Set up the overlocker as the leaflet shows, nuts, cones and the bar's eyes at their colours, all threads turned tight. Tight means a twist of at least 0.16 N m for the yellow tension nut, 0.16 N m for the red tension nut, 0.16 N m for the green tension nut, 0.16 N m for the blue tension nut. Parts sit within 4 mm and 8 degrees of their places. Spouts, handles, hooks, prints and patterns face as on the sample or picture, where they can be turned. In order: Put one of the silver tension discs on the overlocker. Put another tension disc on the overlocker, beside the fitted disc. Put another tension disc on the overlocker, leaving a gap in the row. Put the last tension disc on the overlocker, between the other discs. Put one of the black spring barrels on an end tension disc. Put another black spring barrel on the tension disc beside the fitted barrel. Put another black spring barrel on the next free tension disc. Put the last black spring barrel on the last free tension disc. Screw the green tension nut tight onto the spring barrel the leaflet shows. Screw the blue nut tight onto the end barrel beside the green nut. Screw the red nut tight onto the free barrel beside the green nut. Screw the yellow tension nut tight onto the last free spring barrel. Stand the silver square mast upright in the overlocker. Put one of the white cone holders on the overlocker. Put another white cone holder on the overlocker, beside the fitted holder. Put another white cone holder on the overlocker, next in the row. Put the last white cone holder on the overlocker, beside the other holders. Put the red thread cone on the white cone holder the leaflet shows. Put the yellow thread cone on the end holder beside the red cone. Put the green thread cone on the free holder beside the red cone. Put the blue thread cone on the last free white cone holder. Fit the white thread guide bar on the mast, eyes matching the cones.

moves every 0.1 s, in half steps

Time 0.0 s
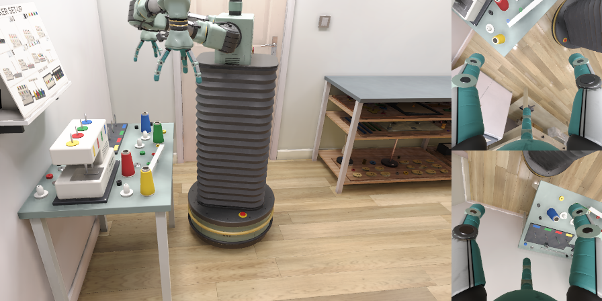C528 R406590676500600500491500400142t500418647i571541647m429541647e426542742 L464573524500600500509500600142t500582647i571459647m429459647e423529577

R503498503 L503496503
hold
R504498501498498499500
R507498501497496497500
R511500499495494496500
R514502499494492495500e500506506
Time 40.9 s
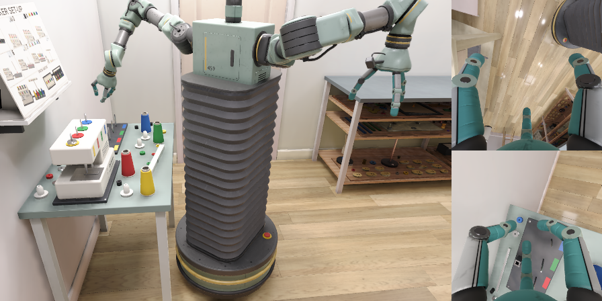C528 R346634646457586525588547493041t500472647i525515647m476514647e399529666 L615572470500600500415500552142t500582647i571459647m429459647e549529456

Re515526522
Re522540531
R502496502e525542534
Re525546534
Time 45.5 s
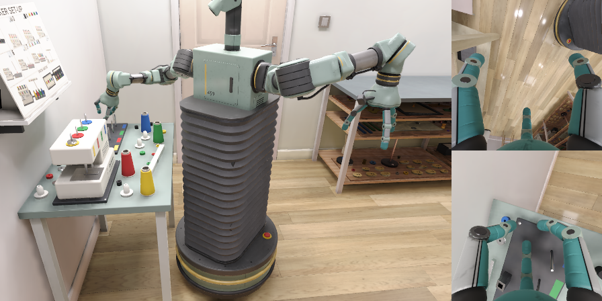C528 R346659646456586525588547493041t500472647i525515647m476514647e423614678 L615597470500600500415500552142t500582647i571459647m429459647e548554456

R498496502494510501500
R496492501486522502500
R492488503475540502500e487500492
R490484503467556505500e483502489
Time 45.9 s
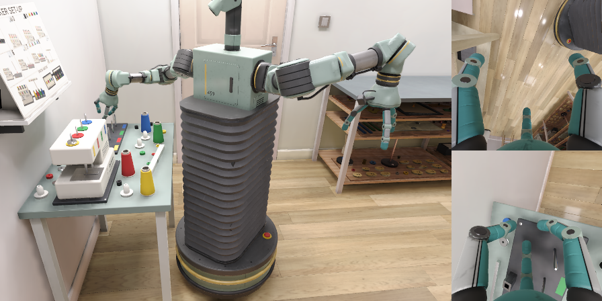C528 R345658646458588524587546481041t500472647i525515647m476514647e422613678 L615597470500600500415500552142t500582647i571459647m429459647e548554456

R485482504463568505500e477498489
R483482504461574504500e475492490
R484482502461576504500e471486490
R484482500463578505500e473484492
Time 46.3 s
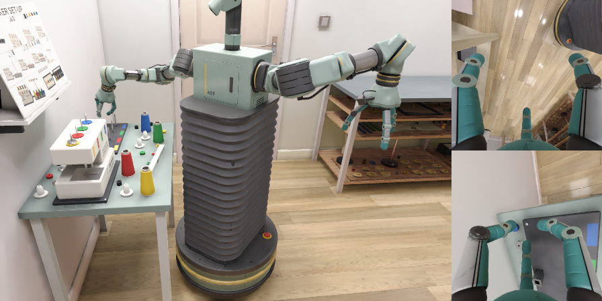C528 R343656646465592520570540440041t500472647i525515647m476514647e419612676 L615597470500600500415500552142t500582647i571459647m429459647e548554456

R486484498467576503500e471482492
R486486498469576504500e471482492
R489490494471574502500e473482492
R489494492471574502500e475480492
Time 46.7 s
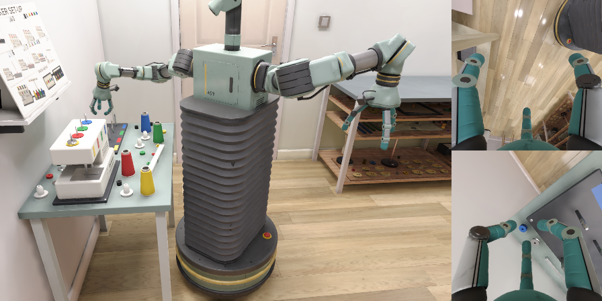C528 R340654645471594517536527411041t500472647i525515647m476514647e414610675 L615597470500600500415500552142t500582647i571459647m429459647e548555456

R492498489473576502500e475482490
R492500489473580502500e477482491
R492504485475584504500e477484491
R490506482475584504500e477484491
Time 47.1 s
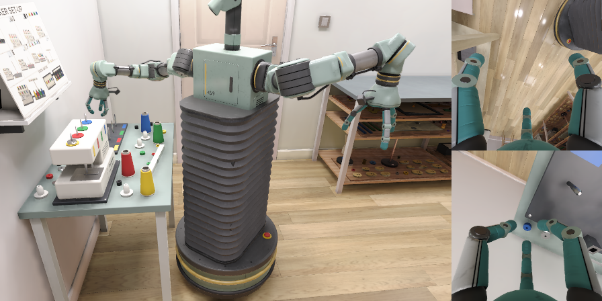C528 R339654643477596513493512401041t500472647i525515647m476514647e411607673 L614597470500600500415500552142t500582647i571459647m429459647e548554456

R491510480475584502500e475486488
R491510480477584503500e475484488
R491512480477586503500e475482488
R491512478479586503500e476486486
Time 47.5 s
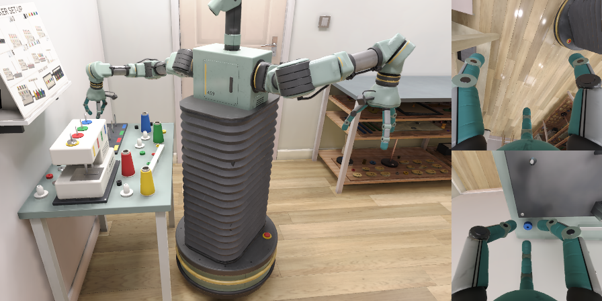C528 R337657640481598511448499415041t500472647i525515647m476514647e407604671 L614597470500600500415500552142t500582647i571459647m429459647e548554456

R491512478480586501500e476484486
R489512478482586501500e474484484
R489512478482586499500e474482484
R489512478484586500500e472482482
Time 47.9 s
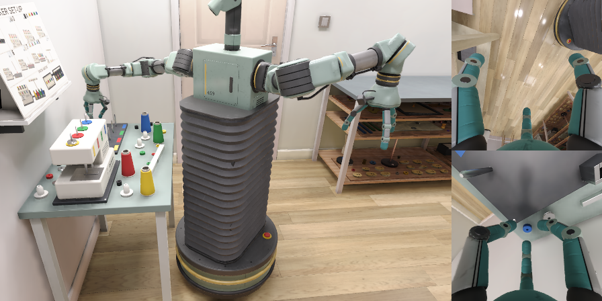C528 R335659636486599508414492450041t500472647i525515647m476514647e403602669 L614597470500600500415500552142t500582647i571459647m429459647e548554456

R487512478484586498500e471482480
R485512478484586498500e467480477
R485512478486586496500e469476477
R485512480486584496500e471478478
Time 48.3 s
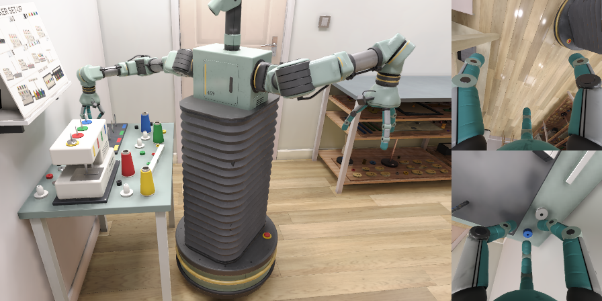C528 R333662632491599505400491497041t500472647i525515647m476514647e398598666 L614597470500600500415500552142t500582647i571459647m429459647e548554456

R485512482488580496500e469480475
R485512482490574497500e473484476
R486512482493568495500
R488512484495562495500
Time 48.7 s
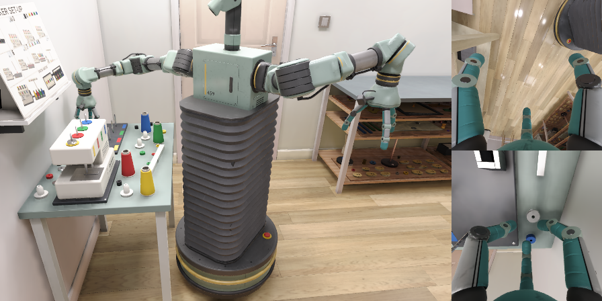C528 R330664629495600503408495540041t500472647i525515647m476514647e393595662 L614597470500600500415500552142t500582647i571459647m429459647e548554456

R490514488495556495500
R491514491496550497500e475468478
R491514491496546497500e477464478
R493512491496542497500e475466476
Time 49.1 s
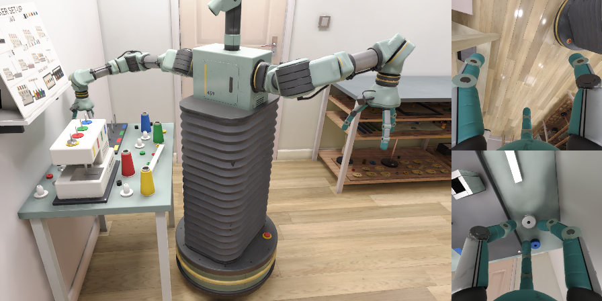C528 R328667627499600501425498566041t500472647i525515647m476514647e389591658 L614597470500600500415500552142t500582647i571459647m429459647e549554456

R493510491496536497500e477472476
R495508493496530497500e481476479
R498506498
R500502498500510500500
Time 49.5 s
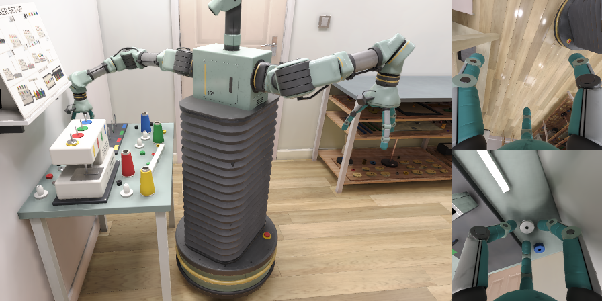C528 R327669626501600500438501578041t500472647i525515647m476514647e386586655 L614597470500600500415500552142t500582647i571459647m429459647e549554456

hold
hold
R502496500
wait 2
R502498500
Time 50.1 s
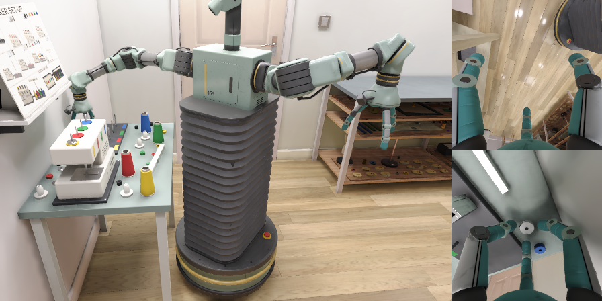C528 R327670625500600500439500579041t500472647i525515647m476514647e386586655 L614597470500600500415500552142t500582647i571459647m429459647e549554456

R504502501
R504508503
R506510503
R504512503
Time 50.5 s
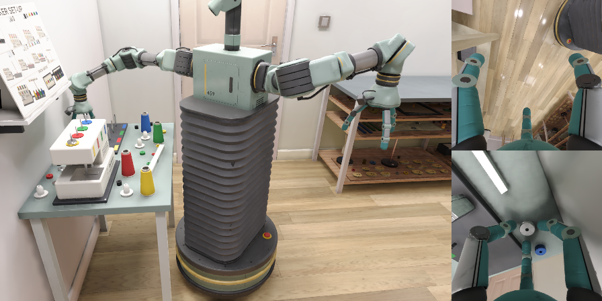C528 R327671626500600500439500579041t500472647i525515647m476514647e386586655 L614597470500600500415500552142t500582647i571459647m429459647e549554456

R504512501
R502512500
R502512500
R502508500
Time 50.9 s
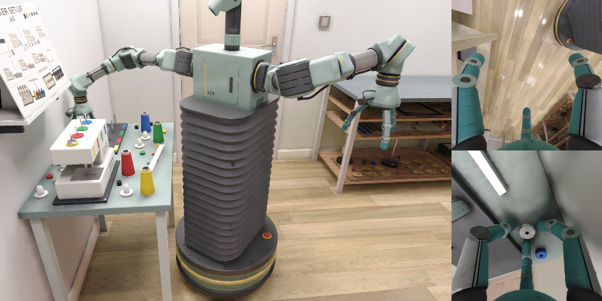C528 R327673625500600500439500579040t500472647i524515646m475514647e385586654 L615597470500600500415500552142t500582647i571459647m429459647e549554456

R504496503i500499500
hold
hold
R502496500
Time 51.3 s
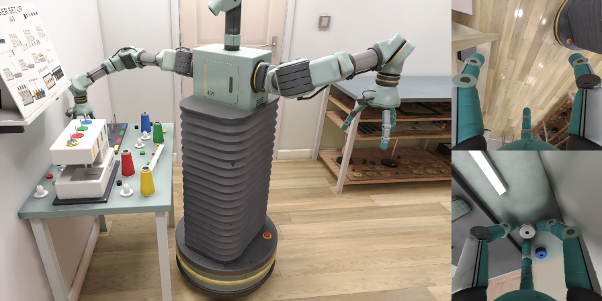C528 R327673626500600500439500579040t500472647i524514646m475514647e385586654 L614597470500600500415500552142t500582647i571459647m429459647e548554456

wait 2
Rt500505500i496498500m504498500
hold
Rt500505500i496498500m504498500
Rt500505500i496498500m505498500
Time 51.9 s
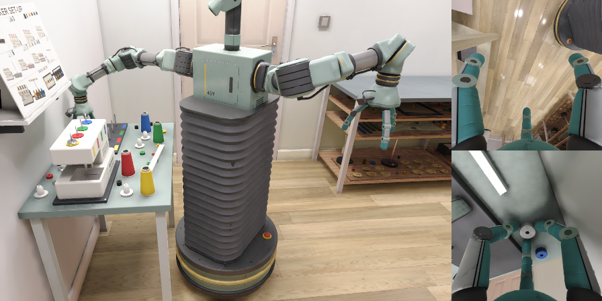C528 R327673626500600500439500579032t500476647i521512647m479512647e385586654 L614597470500600500415500552142t500582647i571459647m429459647e549554456

Rt500505500i496498500m504498500
Rt500505500i496498500m504498500
Rt500505500i498499500m501500500
Rt500502499i497498498m504498498
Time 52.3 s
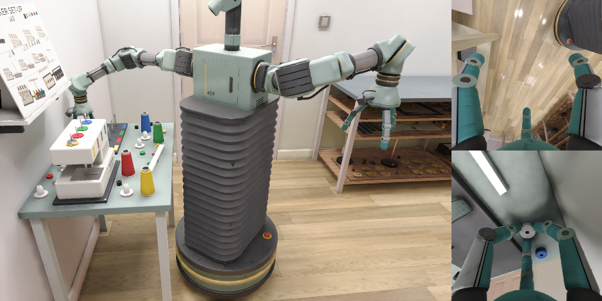C528 R327673626500600500439500579025t500481647i519511647m481511647e385586654 L614597470500600500415500552142t500582647i571459647m429459647e549554456

Rt500505497i492495496m508495496
hold
R502500500i493496497
hold
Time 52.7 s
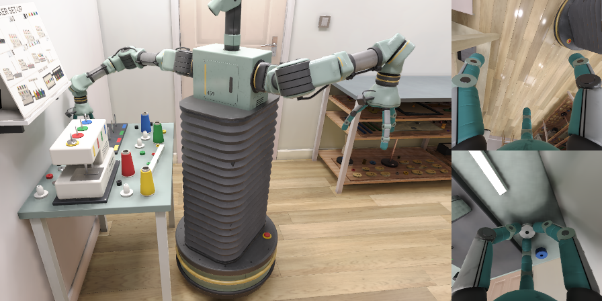C528 R327673626500600500439500579024t500481646i518510646m482510646e385586654 L614597470500600500415500552142t500582647i571459647m429459647e549554456

R502500500m507496497
hold
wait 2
R507482495498496502500
R512464490498492502500
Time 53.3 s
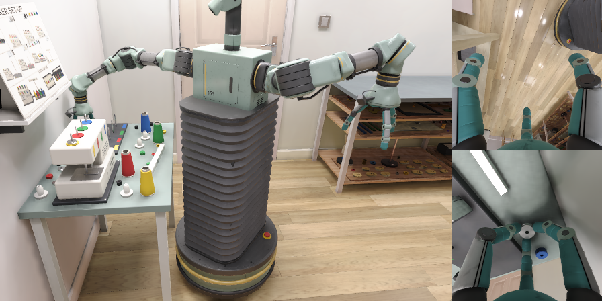C528 R327672625500600500438500579024t500481646i518510646m482510646e385586654 L614597470500600500415500552142t500582647i571459647m429459647e549554456

R517444478497488504500
R523432469499484506500
R535424455499482506500
R544418438499478508500
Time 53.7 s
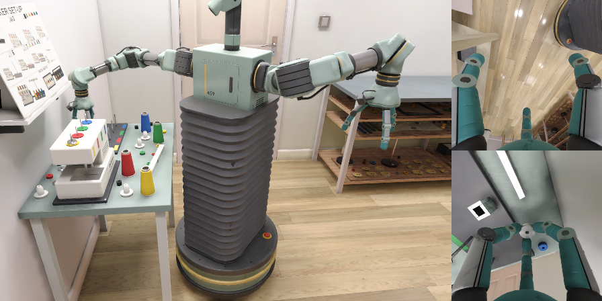C528 R331662620497600499432499573024t500481646i518510646m482510646e389586659 L614597470500600500415500552142t500582647i571459647m429459647e549554456

R554416423499476508500
R562418410499474508500
R567420403499472508500
R570420397499472508500
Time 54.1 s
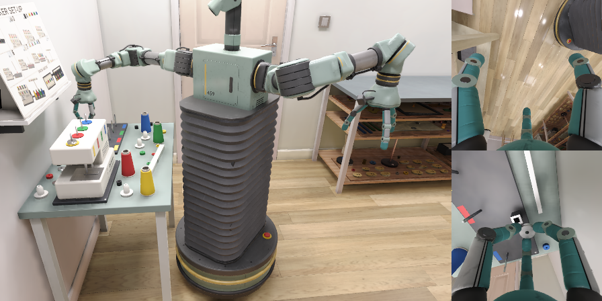C528 R341649605492600497422496562024t500481646i518510646m482510646e390585661 L614597470500600500415500552142t500582647i571459647m429459647e548554456

R572422393501472508500
R572424393501472508500
R570426393503472508500
R566428396501472508500
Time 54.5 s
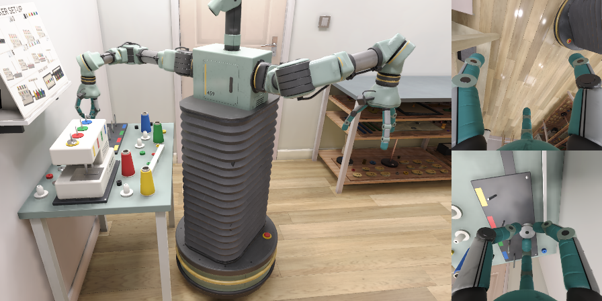C528 R352637587488599497413491549024t500481646i518510646m482510646e386582656 L615597470500600500415500552142t500582647i571459647m429459647e548554456

R559430403501474506500
R550434410501476504500
R544434407504478503500
R541430401504476501500
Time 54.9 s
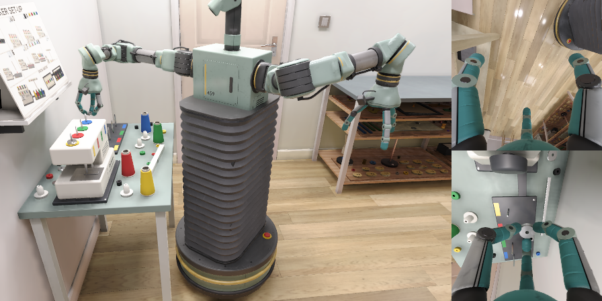C528 R360626572486599496408488536024t500481646i518510646m482510646e379578645 L615597470500600500415500552142t500582647i571459647m429459647e549554456

R540424391504474499500e454454384
R537420386505474495500e459440379
R531420383505474495500e466436372
R527424387505476493500e476436373
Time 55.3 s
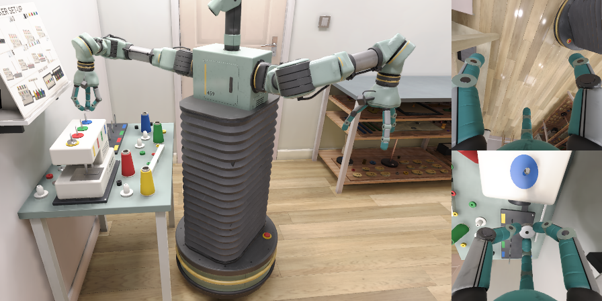C528 R365614553488599497403489522024t500481646i518510646m482510646e372570626 L615597470500600500415500552142t500582647i571459647m429459647e549554456

R524434388505476493500
R522442392503478492500
R522454388503478494500
R524464380503478494500
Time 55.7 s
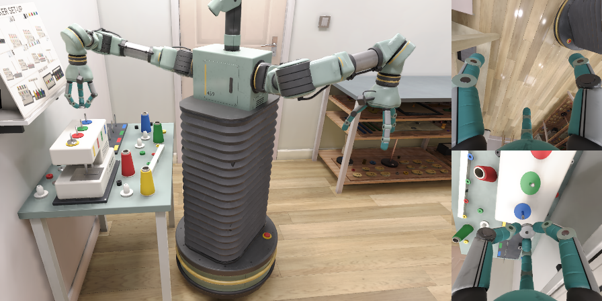C528 R369605534493600499401493509024t500481646i518510646m482510646e370561607 L615597470500600500415500552142t500582647i571459647m429459647e549554456

R527476371503476492500
R528488365501474492500
R529502371501472492500
R525512386501474492500
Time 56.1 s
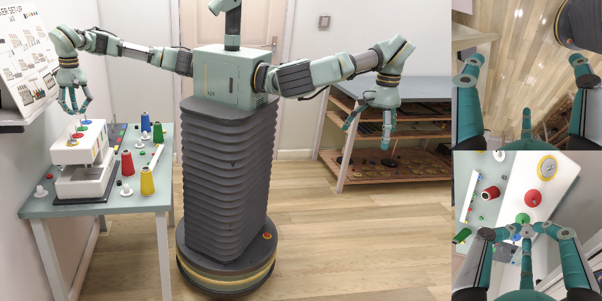C528 R373604512498600500400498494024t500481646i518510646m482510646e373557585 L615598469500600500415500552142t500582647i571459647m429459647e549554456

R518520422501480494500
R511524455499488496500
Re501524478
R502508498
